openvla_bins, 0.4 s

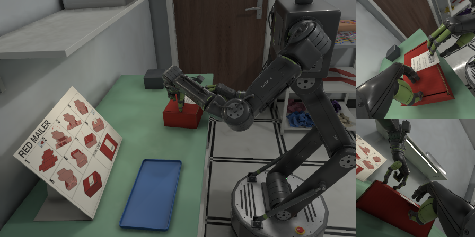R 129 -87 1284, -79 34 51, -54 -78 -32, 32, tips 15 23 124, 23 70 126, 6 70 125, -10 40 66, -21 40 59. L 12 -55 1229, 7 83 56, -2 56 -83, 30, tips 15 -24 124, 24 -69 125, 7 -69 125, -10 -40 66, -21 -39 60. Base. Camera 1517, -8 -84 -53

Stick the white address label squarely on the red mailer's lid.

126 128 128 128 129 129 57 128 133 128 128 123 127 128 124 128 128 128 128 128 128 128 128 128 128 128 128 128 79 127 128 128 128 128 128 128 128 128 128 128 128 128 128 128 128 128 128
